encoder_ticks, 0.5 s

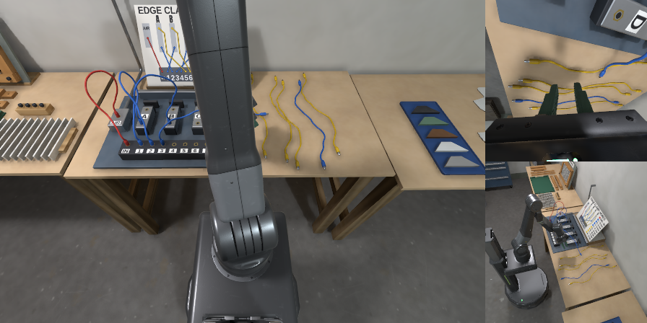R joints -14 31 119 -55 34 -49, 475 -36 948, 24 -40 -88, 93 37 8, 26. Torso joints 483. Base. Head 0 55. Camera -97 0 1514, 57 0 -82, 0 -100 0
1884,2404,3401,1428,2431,1492,26,483,0,0,2048,2047,2674

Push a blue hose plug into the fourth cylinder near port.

1938,2441,3422,1185,2471,1588,26,483,0,0,2048,2048,2674
